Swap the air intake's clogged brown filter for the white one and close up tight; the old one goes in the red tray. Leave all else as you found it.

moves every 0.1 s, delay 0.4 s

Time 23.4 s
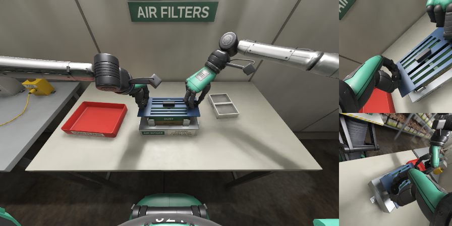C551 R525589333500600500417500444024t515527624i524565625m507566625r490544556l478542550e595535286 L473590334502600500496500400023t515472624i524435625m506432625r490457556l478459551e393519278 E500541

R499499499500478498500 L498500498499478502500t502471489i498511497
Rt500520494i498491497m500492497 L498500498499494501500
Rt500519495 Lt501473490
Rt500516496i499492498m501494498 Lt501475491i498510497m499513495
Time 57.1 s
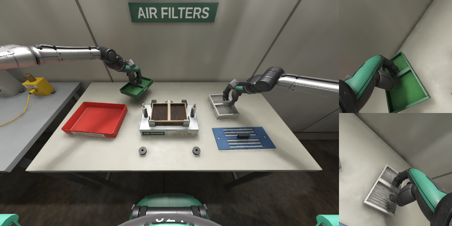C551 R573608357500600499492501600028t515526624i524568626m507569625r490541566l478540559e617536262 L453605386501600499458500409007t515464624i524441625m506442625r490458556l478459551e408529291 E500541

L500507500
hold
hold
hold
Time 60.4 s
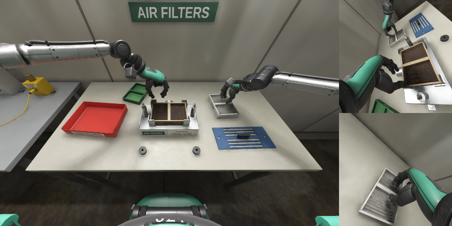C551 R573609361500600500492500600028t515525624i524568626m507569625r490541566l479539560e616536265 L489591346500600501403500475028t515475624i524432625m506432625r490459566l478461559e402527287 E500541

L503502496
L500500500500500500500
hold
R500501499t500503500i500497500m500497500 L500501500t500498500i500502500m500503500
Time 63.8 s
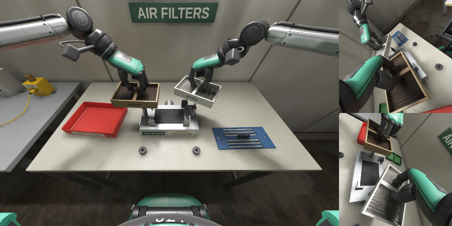C551 R524576342500600500413500549007t515535624i524557625m507557625r490542556l478541551e607526275 L466575336500600501400500503007t515464624i524442625m506442625r490458556l478458551e388527275 E500541

R488526495500492501500e490513508 L442527502500502500500
R497515499 L446529502500502500500
L451532501
L465529501500501501500
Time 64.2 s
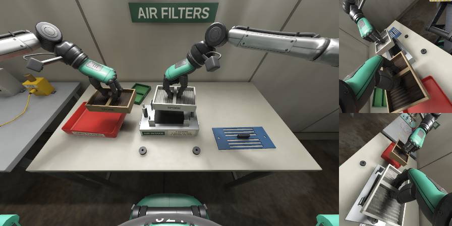C551 R502581334501600500400501507007t515535624i524557625m507557625r490542556l478541551e594530287 L439584337501600500400501506007t515464624i524442625m506442625r490458556l478458551e380532266 E500541

L479523500
L491513500
hold
hold
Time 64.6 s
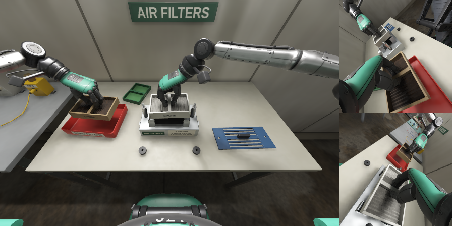C551 R498588333500600500400500500007t515535624i524557625m507557625r490542556l478541551e591533289 L416596338501600500400501509007t515464624i524442625m506442625r490458556l478458551e378537262 E500541

hold
L500510500
L500522500
L500528500
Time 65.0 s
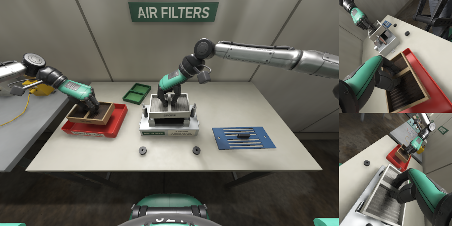C551 R498588333500600500400500500007t515535624i524557625m507557625r490542556l478541551e591533289 L410603338500600500400500509007t515464624i524442625m506442625r490458556l478458551e378539262 E500541

L501525500
L501519499
L500513499500500500500e502501504
L500506500
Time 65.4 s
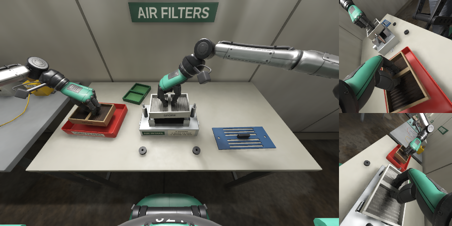C551 R498588333500600500400500500007t515535624i524557625m507557625r490542556l478541551e591533289 L410608338500600500400500509007t515464624i524442625m506442625r490458556l478458551e378540263 E500541

hold
hold
hold
R500501500500501500500
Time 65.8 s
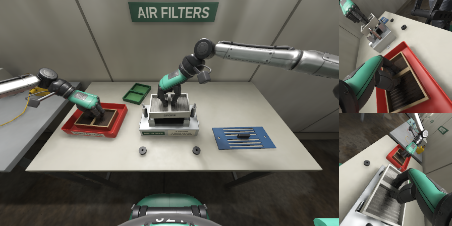C551 R498588333500600500400500500007t515535624i524557625m507557625r490542556l478541551e591533289 L410616338500600500400500509007t515464624i524442625m506442625r490458556l478458551e380543265 E500541

R499503500500502500500
R499508500
R499512500
R500513500
R500512500
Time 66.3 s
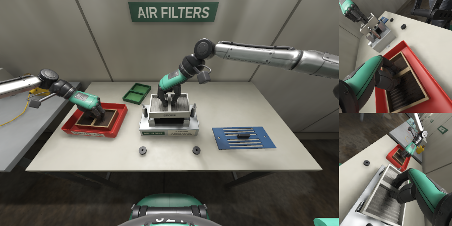C551 R498588333500600500400500501007t515535624i524557625m507557625r490542556l478541551e591533289 L410617338500600500400500509007t515464624i524442625m506442625r490458556l478458551e380542265 E500541

R500508499
hold
hold
hold
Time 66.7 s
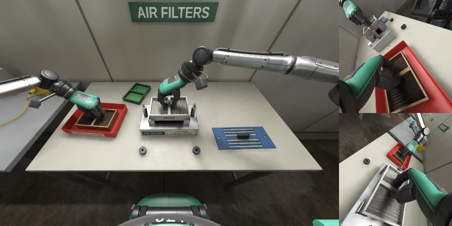C551 R498593333500600500400500502007t515535624i524557625m507557625r490542556l478541551e591535289 L410617338500600500400500509007t515464624i524442625m506442625r490458556l478458551e380542265 E500541

R500507500
R500516500
R500518500
R500514500e498503501
R501507499
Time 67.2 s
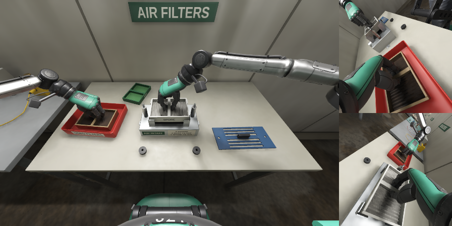C551 R498595333500600500400500502007t515535624i524557625m507557625r490542556l478541551e591536289 L410617338500600500400500509007t515464624i524442625m506442625r490458556l478458551e380542265 E500541

R500502499
hold
hold
Rt502513496i498493498m499494498l500501500 L500500500t501488496i499507497m500506497r500499500
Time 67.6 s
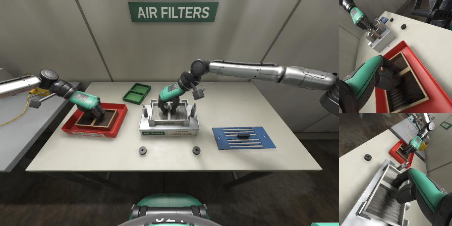C551 R498602333500600500400500502007t515535624i524557625m507557625r490542556l478541551e590539290 L410617338500600500400500509007t515464624i524442625m506442625r490458556l478458551e380543265 E500541

Rt501505499i499498499m500498499l500501500 Lt500496499i500502499m500502499
Rt500499500i500501500m500501500l500499500 Lt500501500i500499500m500499500r500501500
Rt500499500l500499500 Lt500501500i500498500m500499500r500501500
Rt500498500i500502500m500502500 Lt500501500i500498500m500498500
R501499500t500498500i500503500m500502500 L500498500t500502500i500498500m500497500
R501489500t500494500i500508500m500506500r500499501l501500501 L500489500500499500500t500506500i500494500m500494500r500500501l500501501
R502476499500501500500t500493500i500508500m500507500r500499504l501498503 L502479502500497500500t500507500i500493500m500493500r500501502l500502504
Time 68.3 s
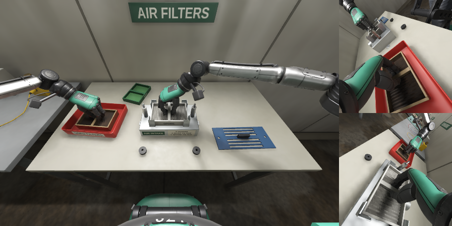C551 R498602333500600500400500502010t515534624i524558625m507559625r490542556l478541551e590539290 L410617338500600500400500509010t515466624i524441625m506441625r490458556l478458551e380543265 E500541

R513465496500507500500t500495500l501499505 L511476512500490500500t500505500r500501506l500501503
R527462493500514500500t500499500i500501500r500499507l500499503 L520480525500482500500t500502500m500498500l501502503
R545470490500523500500t500499500i500501500m500502500l500500502e542479465 L530487538500473500500t500502500i500498500m500498500l501502503
R557483487500529500500r500499505l500500502e547484454 L537493548500466500500r500500502l501501503
R563496484500532500500e547495446 L540499552500462500500r500500502
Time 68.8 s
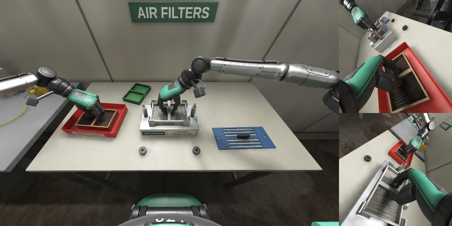C551 R498598333500600500400500502022t515528624i524565625m507564625r490542558l478540552e591537289 L410613338500600500400500507021t515471624i524435625m506435625r490459557l478460553e379541264 E500541

R564503484500533500500l501500502e543503441 L540503553501461500500r500500502
R564511484499534500500 L540507552501461501500r500500502l500500501
R563514485499533500500l500500502 L539507552501462501500r500500502l500500501e534487534
R563518485499533500500 L537508549501464500500l500500501e540485534
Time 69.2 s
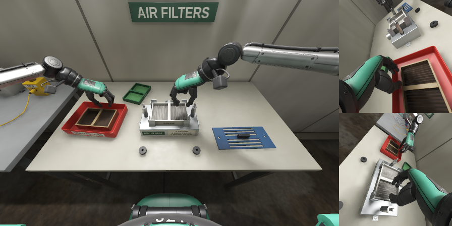C551 R515586329500600500405500532026t515526624i524568625m507568625r490540565l478539556e607530276 L421607353500600499404500472027t515474624i524432625m506432625r490460563l479462557e383540270 E500541

R562521485499532499500l500500501 L532507545501467501500
R561524485499532499500 L525505535502475501500
R560527485499531499500 L517504524502483501500e528501516
R555530486500529499500 L507502512502491501500
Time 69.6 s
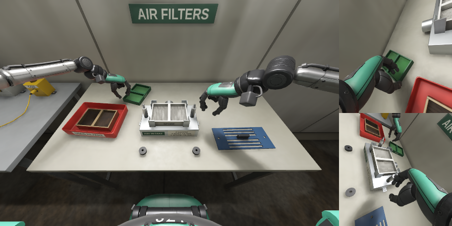C550 R541589323499600501431499572027t515526624i524568625m507568625r490540566l479539558e622534250 L438610374500600498432499426028t515475624i524432625m506431625r490460565l478462559e394537283 E500541

R548531488500525499500 L502501504501496500500
R534528492499518499500e497507480
R521524495499511499500
R510514498
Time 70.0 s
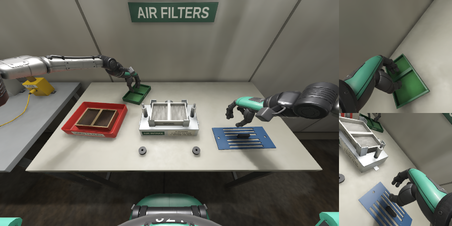C551 R566598316499600500470499595027t515526624i524568625m507568625r490540566l479539559e626542226 L449612388500600499463499407028t515475624i524432625m506431625r490460566l478461559e409534293 E500541

hold
R500500500
hold
hold
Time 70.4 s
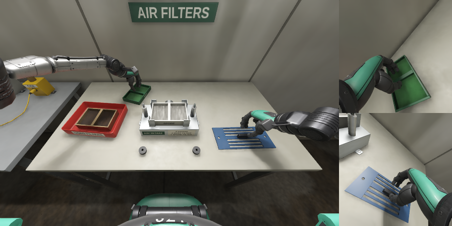C551 R581610313499600500497500600027t515526624i524568625m507568625r490540566l479539559e625545216 L450612389500600500466500406028t515475624i524432625m506431625r490460566l478461559e411534293 E500541

hold
R500509500t500501500i500499500 L500509500t500499500i500501500m501501500
R500518500t500505499i499497499m499498499r500500499l500500499 L499517500t501496500i499502500m500502500r500500499
R500520500t500502500i500498500m500498500r499500500l500500501 L500520500t500499500i500502500m500502500r500500501
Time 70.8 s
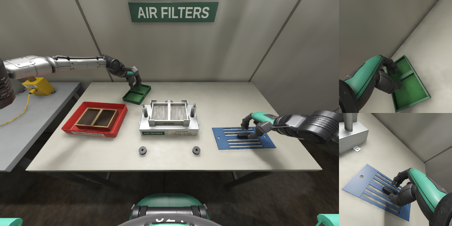C551 R582611313500600500498500600027t515526624i524568625m507568625r490540566l479539559e625545216 L450612389500600500466500406028t515475624i524432625m506431625r490460566l478461559e411534293 E500541

R500516500t500506500i500493500m500493500l500500501 L500516501t500494500i500507500m500507500r500500501
R500509500i500495501m500495501 L500510500t500491500i500510500m500510500r500500501
Rt500505499i499498499m500498499r500500499l501500499 Lt500496499i500502499m500502499r500500499
Rt500500501i500498500m500499500r501500500l501500500 Lt501491497i499504498m500504498r500500497l501499498
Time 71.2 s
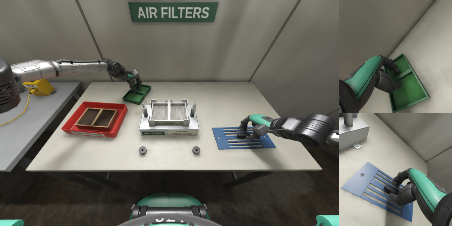C551 R582616313500600500498500600023t515528624i524566625m506567625r490540566l479539559e625544217 L450616389500600500466500406025t515473624i523433625m506433625r490460566l478461559e411536294 E500541

Rt500502500i500496500m500496500 Lt501487496i499506498m500505497
Rt500503501m500496501 Lm500506498r500500497l501499497
Rt500502500i500499500m500498500 Lr500500497
Rt500505499i500498499m500499499r500500499l500500499 Lr500500497l500500498
